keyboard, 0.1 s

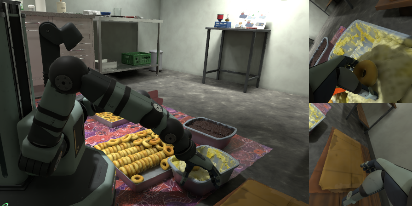R 150 448 613, 0 100 0, 99 0 12, 81, tips 13 -10 103, 18 89 104, 3 90 105, -11 90 102. L 230 714 1110, -14 98 -12, -78 -18 -60, 76, tips 13 6 105, 18 -83 105, 3 -83 106, -10 -84 102. Base. Camera 834, 1 31 95, 100 -4 0

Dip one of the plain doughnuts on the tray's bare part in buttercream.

L> z4
